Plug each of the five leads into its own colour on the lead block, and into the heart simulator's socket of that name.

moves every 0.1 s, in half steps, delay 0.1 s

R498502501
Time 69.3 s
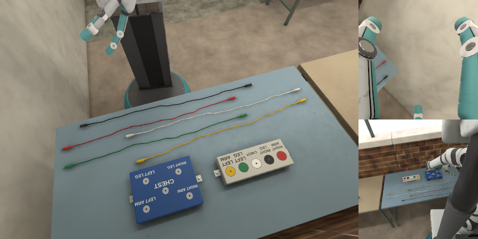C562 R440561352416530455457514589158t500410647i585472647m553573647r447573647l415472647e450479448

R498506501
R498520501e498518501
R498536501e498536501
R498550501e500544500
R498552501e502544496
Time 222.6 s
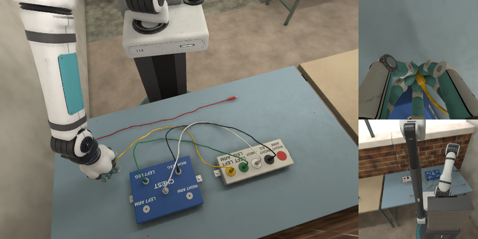C562 R428659286496600492589507544010t500485643i511498646m509510643r493508644l490497646e449523356

R552430454488502491500i467507473l531509473
R565446441493502488500
R572460436496504485500
R576480432504504482500
R577494429510502480500t500514492m484482484r519478477l532509473
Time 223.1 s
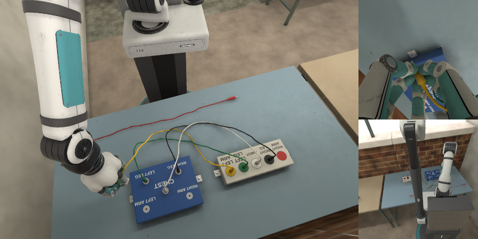C562 R445643271506599486591501541010t500485643i511498646m508510643r493508644l490497646e455518359

R572512430517502479500
R567526437523500477500
R550538453524500479500
R532540470522500483500t500517489i467509473m484479480r518477477l532510473
R516534485519500488500
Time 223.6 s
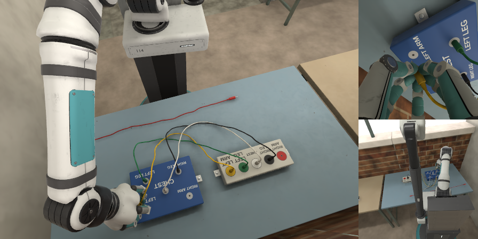C562 R462649256524597504589476538010t500485643i511498646m508510643r493508644l490497646e458536343

R505528493512498493500
R500516500505498496500
R498506501500500497500
hold
hold
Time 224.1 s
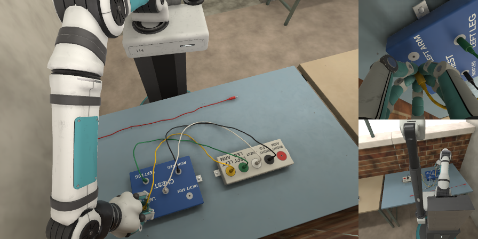C562 R464653254529595512588469537010t500485643i511498646m509510643r493508644l490497646e457548337

hold
R498502501501508494500
R497504502503516488500
R494504502504520482500
R496504501505522481500
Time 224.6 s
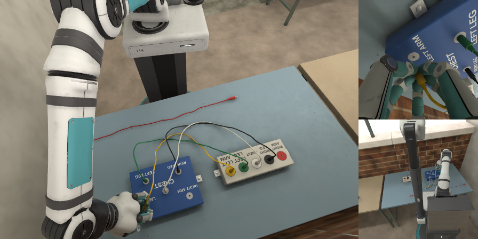C562 R464654254535593511588463529010t500485643i511498646m509510643r493508644l490497646e456549337

R496504501507524479500
R496504501507522479500
R497504502507522479500
R497504502510522480500
R497504502510520480500
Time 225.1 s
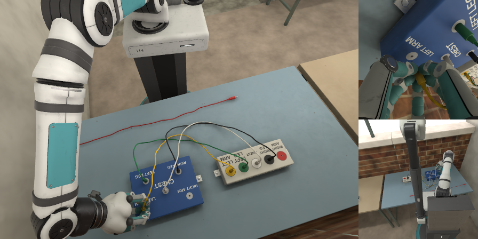C562 R464654254554584507584446508010t500485643i511498646m509510643r493508644l490497646e450552336

R494506502508518481500
R497510502504510489500
R498514501
R501516502
R500516503
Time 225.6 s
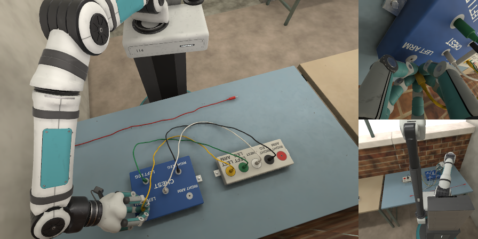C562 R463656254563578505578437497010t500485643i511498646m509510643r493508644l490497646e446556336

R500514503
R498514501
hold
hold
hold
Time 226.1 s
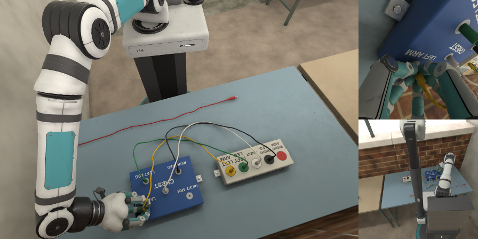C562 R463659254563578505578437497010t500486643i511498646m508510643r493508644l490498646e446558335

Rt500514491i470508476m485481483r516479480l529508477
Rt500506497i484503489m492491493r508490491l514504489
Rt500496502i502497498m501503501r498504500l496498499
Rt500493504i509495501m505507503r495509502l490496501
Rt500492503i510494501m505508503r494510502l489495501
Rt500493503i509495501m505507503r495508502
R501500502500500510500t500492504i504499501m502502502r498503501l496499501
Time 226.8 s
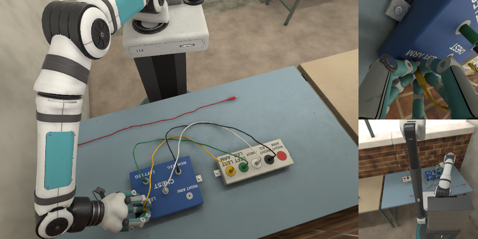C562 R463659254563578505578437497021t500483644i518494646m512516645r489516646l482494646e446558335

R502494503497500528500t500492504i500500501m500500501r500500501l499500501
R505488503497500541500t500491504i499501500
R507486505496500547500t500492503m499499499l501500500
R505486503496500547500
R507484502496500547500t500503499
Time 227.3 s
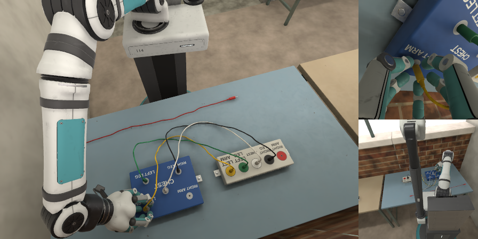C562 R463658254541591504591459498031t500474648i521493647m513518647r487518647l478493647e453548338

R507486502497500548500t500505498m499499500r501498499l501501499
R507486502498500545500t500510496i493502497m495494497r505493496l508503496
R504488502497500535500t500504499i499500500m499500500r501498500l501501500
Rt500504500i497501501m499498501r502497501l503501501
R498500501499500506500t500503501i498501502m499499502l501500502
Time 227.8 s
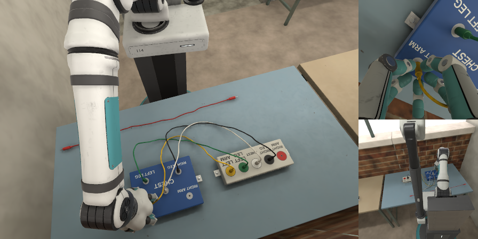C562 R463654254502600500600498499020t500481646i518494645m510514645r490514645l483495645e465539341

Rt500504501i497501501m498497501r503496501l504501501
Rt500505500i495502500m497496500r503495500l505501500
Rt500505500i494502500m496495500r504495500l505502500
Rt500506499i494502499m496495499r504495499l506502499
Rt500505500i494502499m499499499r501500499l506502499
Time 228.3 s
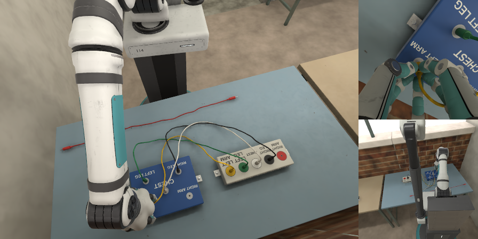C562 R463654254500600500600500499011t500487647i514496647m508511647r492511648l486495647e465538341

R500502503t500505500i494502499l506502499
Rt500500499i498500499l506502499
Rt500507496i490503494m494491495r507491494l510503494
Rt500507496i490503494r507490495l510502494
R500504503
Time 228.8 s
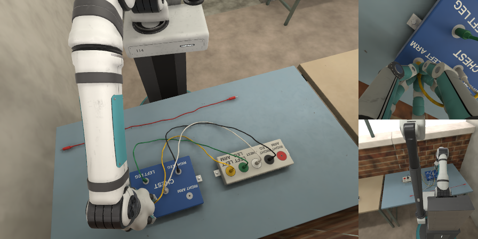C562 R463653254500600500600500499009t500490647i511497648m508511647r492511647l490498648e465538341

R500510503
R500516503
R500522503
R500526503
R500526503
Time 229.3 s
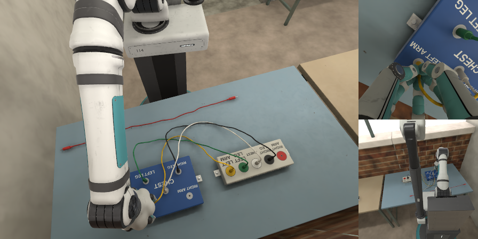C562 R463655254500600500600500499004t500492646i510497647m507509646r494508647l491497647e465539341

R500528503
hold
hold
R500514503
R498502501
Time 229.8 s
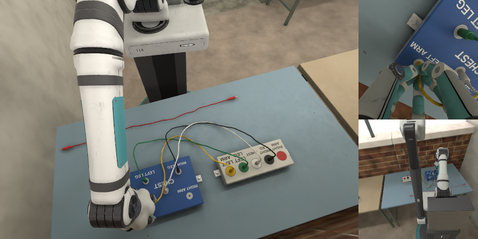C562 R463655254500600499600500499003t500492646i510497647m507508646r494508646l492497646e465539341

R498500501t500500498i497501497m498498497r501498497l502501497
R500498500t500490500i507497499m504506499r495506499l492497499
R500490500t500484500i514495500m508511500r491512500l485495500
R498480501t500485501i515495501m508512501r491512501l485495501
R495468504i510497501m507511501r494508501
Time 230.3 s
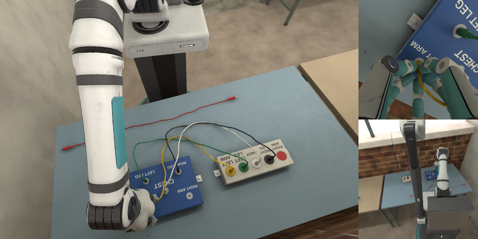C562 R463653254500600500600500499022t500480646i518494646m511515645r489515646l483494645e465539341

R489460506m504506501
R481462508m501502500
R476472511m499499500
R483484508
hold
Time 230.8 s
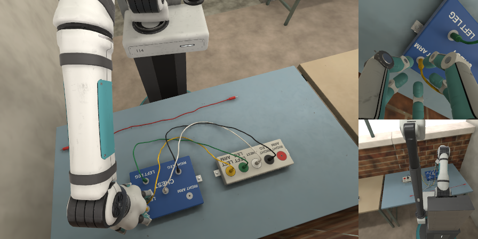C562 R459645256500600500600500499036t500474647i524492647m516521646r485521646l475492646e464534344

hold
hold
hold
hold
R495496504493500501500
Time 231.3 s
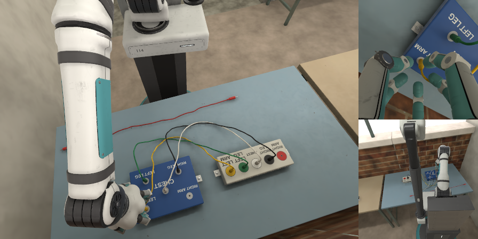C562 R459644256500600500600500499035t500474647i524492647m515521646r485521646l475492646e463533345

R489490509486500501500
R472482522477498503500
R453482537472496504500
R431484552472494507500
R417488560476492509500
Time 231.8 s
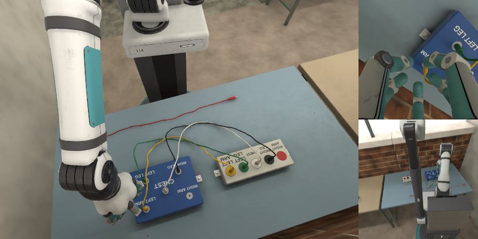C562 R452641261498598482600502501035t500474647i524492647m515521646r485521646l475492646e462523353

R411492562483492511500
R410498563489492511500
R411504562491492512500
R410506563496492511500
R411508562499492511500
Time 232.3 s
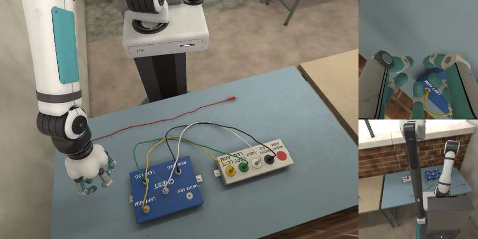C562 R428639276491594469599512508035t500474647i524492647m515521646r485521646l475492646e454512367

R411510562503492510500
R411516562506494511500
R412520559507494509500
R413524558511494507500
R413526558512494506500
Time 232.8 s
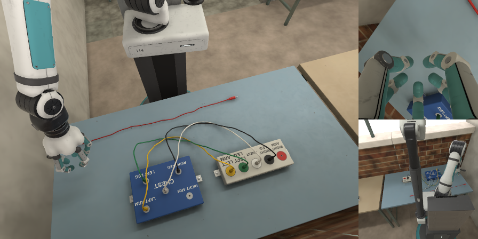C562 R404643293485595471597520516035t500474647i524492647m515521646r485521646l475492646e446510373

R413532558515492503500
R415540557518492501500
R420550553520494497500
R429560549521494494500
R443566537520494490500
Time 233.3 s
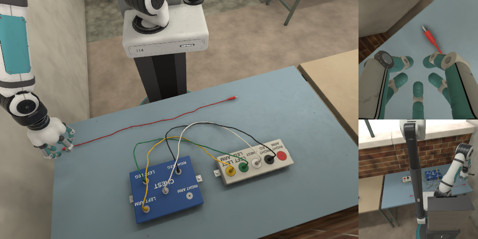C562 R381654308487598486595516525035t500474647i524492647m515521646r485521646l475492646e433516372

R459566525519496488500
R477556513515498490500
R491542507511500494500
R498522504
hold
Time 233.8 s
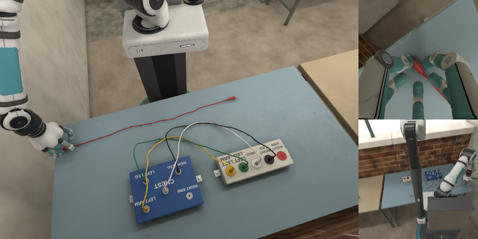C562 R373668313496600499596504529035t500474647i524492647m515521646r485521646l475492646e421529365

hold
R500502500
R500502500
R500506500
R502514499499498498500
R502520499
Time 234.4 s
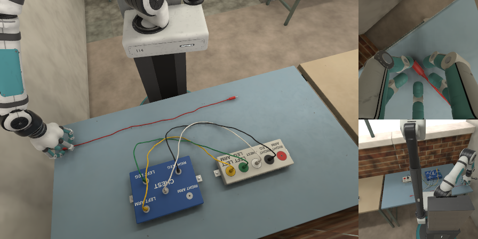C562 R373668313496600499596504529035t500474647i524492647m515521646r485521646l475492646e421530364

R500516500
R501512502
R501510502
hold
Rt500501500
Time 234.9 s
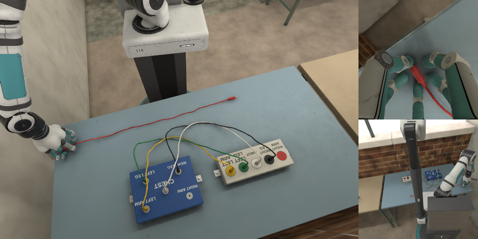C562 R374672313496600499595504530035t500474647i524492647m515521646r485520646l475492646e419532363

Rm500500501
hold
Rr500501501
Ri497501500m499498500r502498500l502501500
Rt500499500i495501500m497496500r503497500l504501500
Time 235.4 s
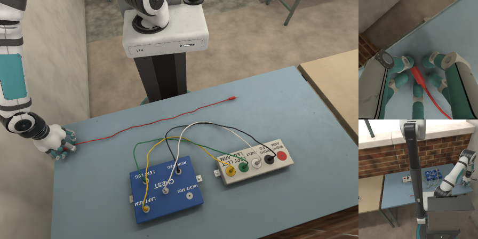C562 R374672313497600499595504530034t500475646i524492647m515520646r485521646l475492646e419532363

Rr503496500
Ri495502500m497497500r503496500l504501500
Ri495502500m497497500r503496500l504502500
Ri495502500m497497500r499500500l504502500
Ri495502500m498496500r499501500l504502500
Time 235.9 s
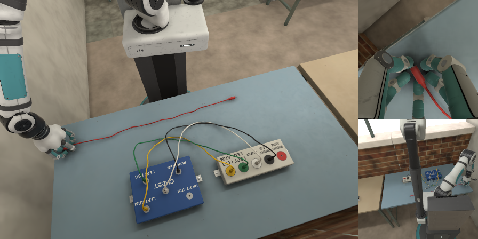C562 R374672313497600499595504530027t500474646i518494647m511516646r488516646l480493646e419532363

Ri495502500m501500500l505501500
Ri495502500l505501500
Ri495502500l505501500
Ri494501500l505502500
Rt500501500i498500499m499499500r501499500l502501499
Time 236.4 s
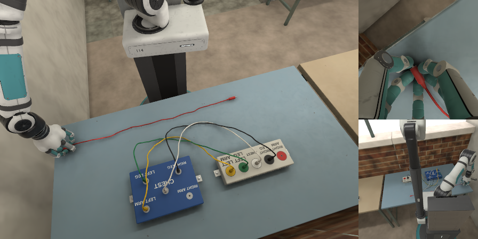C562 R373672313496600499595504530028t500474646i512497647m511515646r487517646l486495647e419532363

R500500500
R502490499
R500484500r501499499
R501490502
hold
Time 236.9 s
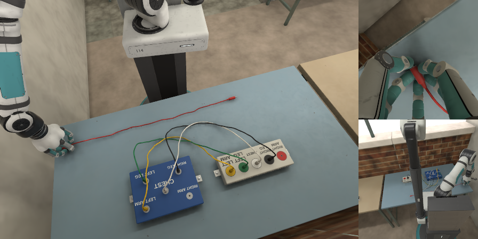C562 R373670313496600499595504530026t500475646i512497647m511514647r488517647l486496647e420531364

R501500502
hold
hold
R500494500498500501500t500502499i495501497m497497498r502497498l504501497
R503486500497500502500t500510496i485504491m491488492r509488493l515504491
R503476500495500504500t500518490i474508480m485480483r515479484l525508481
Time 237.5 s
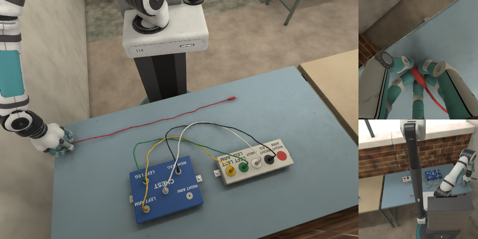C562 R374669313496600498595504530026t500475646i512497647m511514647r488517646l486496647e420530364

R506468501494498505500t500521487i468510473m482476477r519475478l532510474
R516446498487498510500i469509473m483478479r517479481l531508475
R531426491483500514500t500518489m484479481r516481483l531507475
R549416484480500513500t500512493i470509475m484480481l532507474
R565420479480498510500i470509474
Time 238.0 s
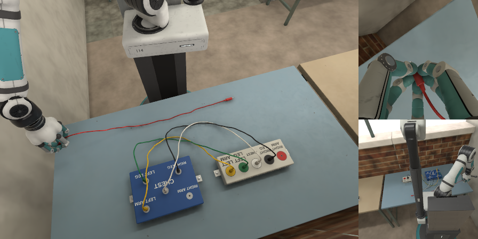C562 R377656311489599489595514529010t500484642i510497645m507508643r492510642l488498645e428519371

R577428475481498508500
R583438470481498505500i469509474r515483484l532507474
R589450468481496502500
R595458466483496498500
R597464464486496496500
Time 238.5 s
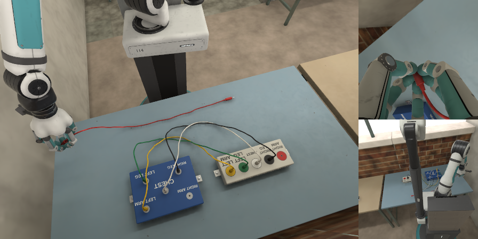C562 R397637304482594471592526528010t500484642i510497645m507508643r492510642l488497645e445506382

R598470463488496494500i469509473l532506474
R600478462488496494500
R601482464489496493500
R603486462493494491500
R601490461494494489500
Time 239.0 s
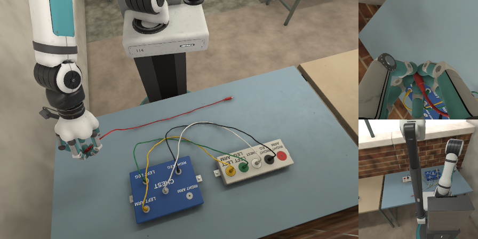C562 R424629293487591460593526528010t500484642i510497645m507508643r492509642l488497645e456501387

R601494461496494488500m484481482r516484485l533505474
R603498462497494487500
R603504459502496486500
R602508458504496486500t500512494i468509472
R601512461508494484500
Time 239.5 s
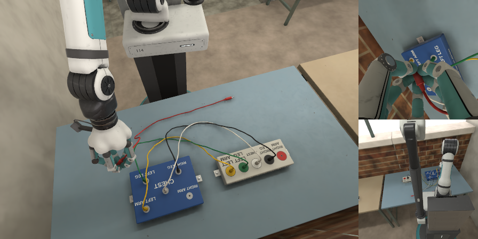C562 R452628283498590457593517531010t500484642i510497645m507508643r492509642l488497645e463502383

R600516462512494483500
R599524460518494484500
R597530459520492484500
R591538461525492483500t500512493i468510471m484482482r516485485l533504473
R587544465530494484500
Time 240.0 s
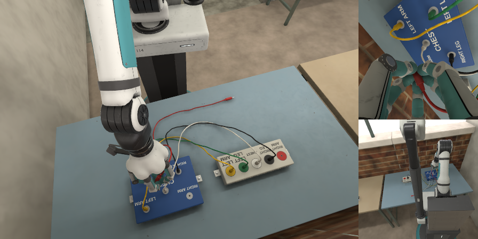C562 R477632273511594468593501536010t500484643i510497645m507508643r492509642l488497645e469509369

R573552470533494484500t500516490i468510474m483479480r516480481l531510475
R557556475534494486500
R538556483531494488500
R523552487527496492500
R511540494521498494500
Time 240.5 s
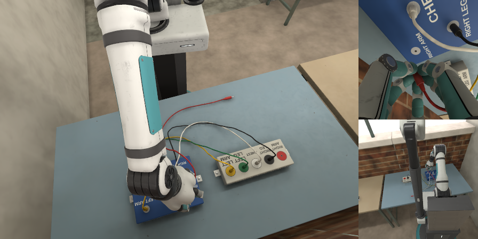C562 R498647265526597500589476538010t500484643i509497646m507508643r492509642l488498645e474529348

R504530499513498494500
R498516501
R497506502502500499500
hold
hold
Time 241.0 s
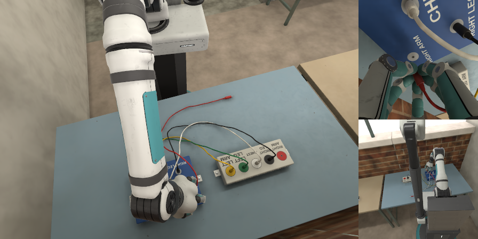C562 R500653264529595512588469537010t500484643i509497646m507508643r492509642l488498645e474538342

hold
hold
hold
R497502500505502491500
R496504498511504479500
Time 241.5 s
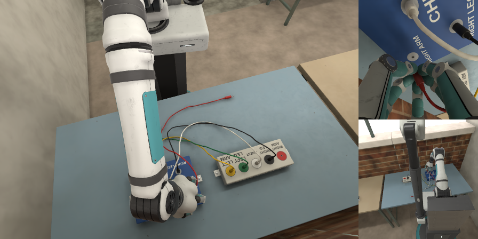C562 R500653265529595512588469537010t500484643i509497646m507508643r492509642l488498645e474538342

R494508499516504472500
R496508501516504469500
R496508501515506470500
R494506499515506473500
R496510501509502483500
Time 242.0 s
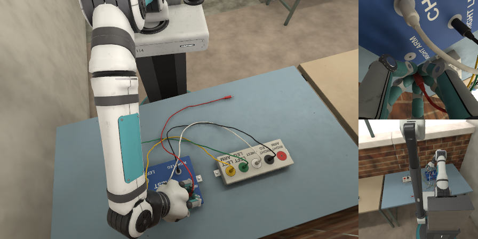C562 R500654264551583522579445527010t500484643i509497646m507508643r492509642l488498645e467548336

R497516502
R501516502
R501516502
R500514503
R500514503
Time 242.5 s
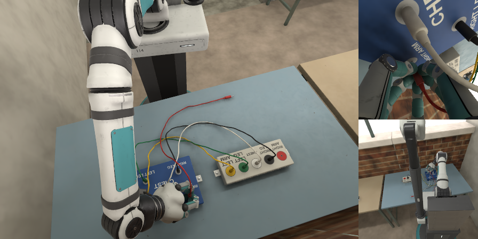C562 R500657264557578525575438524010t500484643i509498646m507508643r492509642l488498645e465553334

hold
hold
hold
hold
Rl532508476
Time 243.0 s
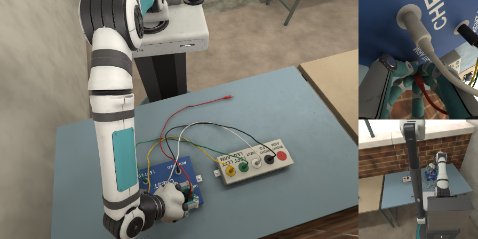C562 R500659264557578525575438524010t500485642i509498646m507508643r492509642l488498645e465554334

Rt500510494i477507482m488485487r512486488l523505484
Rt500500501i496500495m498499498r503499499l505500496
Rt500493504i511496501m506509503r496508504l492496501
Rt500492504i513495501m507510503r494509504l490495501
Rt500492504i513495502m507511504r494509504l489494502
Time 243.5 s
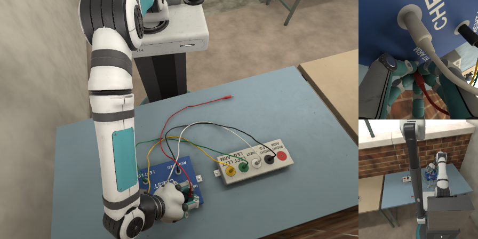C562 R500659264557578525575438524018t500482644i514496645m510513645r490513645l485496645e465554334

Rt500492503i507497501m503505502r497504501l494497501
Rt500492503l499499500
R500504503500500503500t500491504m499499500
R501498502492500516500t500491504
R501490502485500532500t500490504i499500500
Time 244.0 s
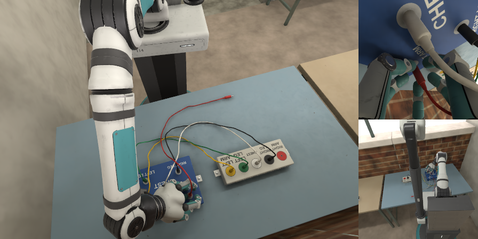C562 R500659264555580524576440524028t500481645i524492647m514519647r486519647l478492646e466554334

R502486503482500542500t500490504
R504486505482500542500t500493502i499501500
R505484503482500542500t500501499m500501499
R504484502482500542500t500507498i498501500m498498499r501499500l501501500
R504484502482500542500t500505498i499500500m499499500l500501500
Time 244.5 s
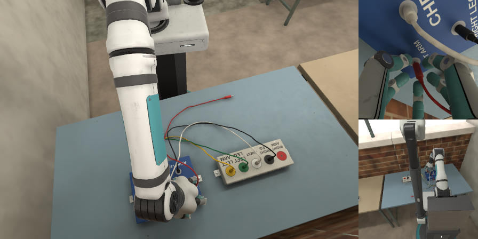C562 R500655264522597510592476532033t500472648i523493647m513518646r486519647l478492646e475539341

R502486503483500539500t500510495i490503495m494491495r506491495l509503495
R502490503490500526500t500503499i498500500m500500501r501499500l501500500
Rt500503501i497501501m499499501r501498501l502501501
Rt500501502i499500502m500500502r500500502
Rt500503501i497501501m498498501r502498501l503501501
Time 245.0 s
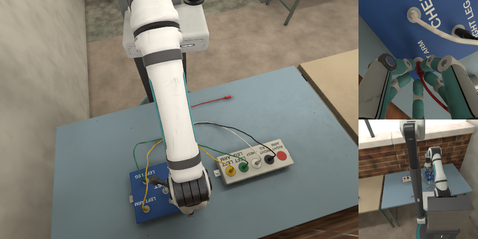C562 R499653264500600500594500533022t500480646i518494646m511514646r488516646l481494646e482533346

Rt500505500i495502500m497497500r503496500l504501500
Rt500505500i495502500m497497500r503496500l505501500
Rt500505500i494502500m497496500r503496500l505501500
Rt500505500i494502500m498498500r503496500l505502500
Rt500505500i494502500m501501500r503496500l505502500
